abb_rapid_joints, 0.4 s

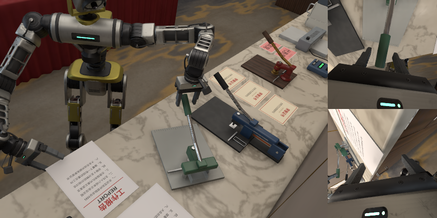R joints 49 23 -45 61 -84 73 14, 542 -68 859, 0 79 -61, 0 -61 -79, 104. L joints -26 103 37 101 -75 100 34, 368 434 1074, -3 -1 -100, 27 -96 0, 60. Torso joints 417. Camera 1113 238 1742, -72 11 -69, 3 99 13
T_ROB_R: MoveAbsJ [48.7,23.3,-44.7,61.0,-84.4,73.3,14.1], vmax, fine, tool0;
T_ROB_R: g_MoveTo 103.6;
T_ROB_L: MoveAbsJ [-25.8,103.4,37.3,100.7,-75.0,99.8,34.4], vmax, fine, tool0;
T_ROB_L: g_MoveTo 60.4;
Set_torso [417.0];

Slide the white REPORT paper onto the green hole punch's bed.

T_ROB_R: MoveAbsJ [55.8,17.4,-50.5,50.2,-91.2,73.7,15.1], vmax, fine, tool0;
T_ROB_R: g_MoveTo 107.6;
T_ROB_L: MoveAbsJ [-25.7,103.4,37.3,100.8,-74.9,99.8,34.5], vmax, fine, tool0;
